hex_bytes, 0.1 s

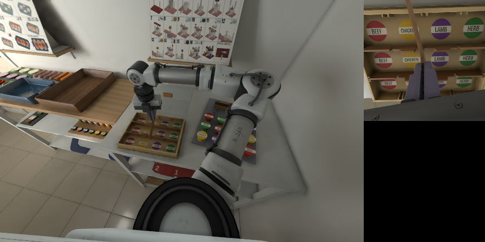R -143 430 395, 1 100 0, 100 -1 1, 3. Base. Camera 534, 0 76 65, 100 0 0

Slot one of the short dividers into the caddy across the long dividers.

7C07048077FB7FF8C8FFF800800800
